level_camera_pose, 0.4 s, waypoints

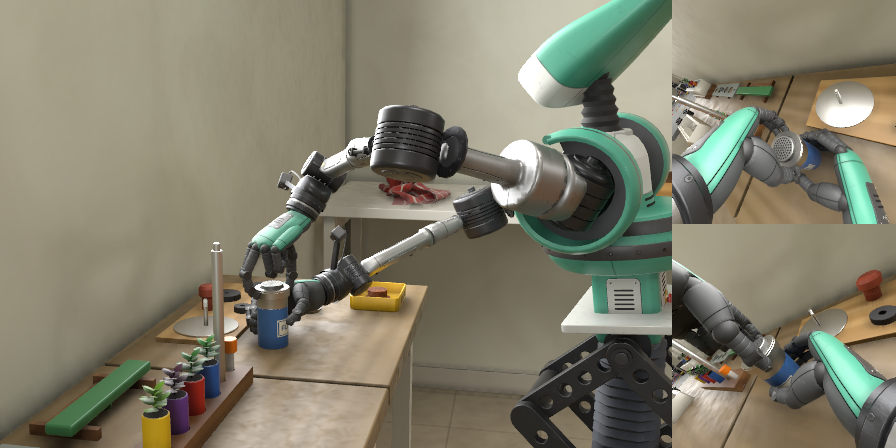R -109 456 1452, -21 25 -95, -98 0 21, 47, tips 15 16 124, 21 78 125, 4 79 125, -13 79 122, -28 75 109. L -112 400 1451, 1 100 1, 82 -1 58, 55, tips 15 -11 124, 24 -80 125, 7 -81 125, -10 -43 56, -22 -41 51. Base. Camera 1364, 0 19 98, 100 0 0
R473614613479525405402500521047t500500500i500500500m500500500r500500500l500500500 L472600613501600501582499558055t500500500i500500500m500500500r500500500l500500500 B500500500

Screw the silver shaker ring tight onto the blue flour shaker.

R473615613480525405402500521032t500530492i500484498m501492499r500495499 L472600613501600501596500473040t501485499i500505500m500506499l501501501
